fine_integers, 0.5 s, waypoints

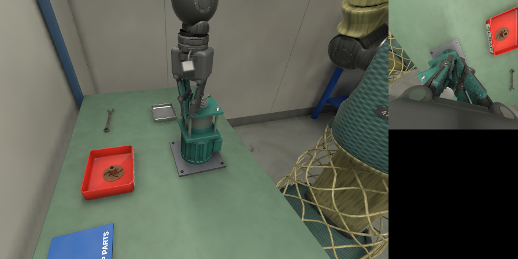R 687 -225 982, 0 0 -100, 66 -75 0, 8. Camera 869 151 1234, -37 -70 -61, -90 43 5
68702,-22478,98196,-29357,-11065,-20,821

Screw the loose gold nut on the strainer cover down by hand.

68732,-22477,98269,-29836,-9746,27,9
